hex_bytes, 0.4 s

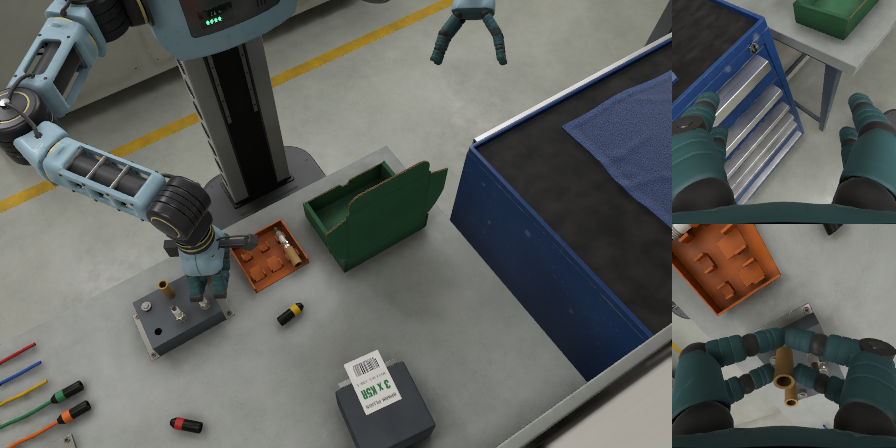R -245 841 403, 0 100 1, 4 1 -100, 0, tips 19 -6 108, 19 7 108, -19 15 108, -19 -15 109. L 236 796 866, -10 60 -79, -93 22 29, 112, tips 19 66 131, 19 -66 131, -19 -66 131, -19 66 131. Base. Camera 935, -4 86 51, 100 5 0

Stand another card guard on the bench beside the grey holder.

99B89C91B7F37FFAA0FFF8008008008008008008008008008008008007FD7FE7FF800800800000800800800800800800800800800800800800800800800
